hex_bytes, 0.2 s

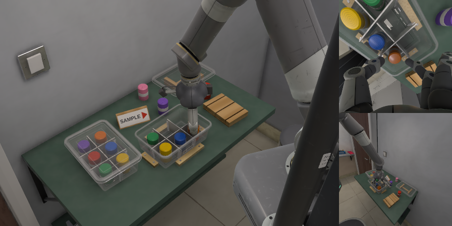R 65 845 896, 7 100 3, 3 -3 100, 55, tips 0 -41 175, 30 120 162, 0 37 178, -30 120 161. Base. Camera 930, -1 67 74, 100 2 0

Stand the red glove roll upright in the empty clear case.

7C689B6F57FE82372DA428008188008008107F88007F180180080C7F4800800800
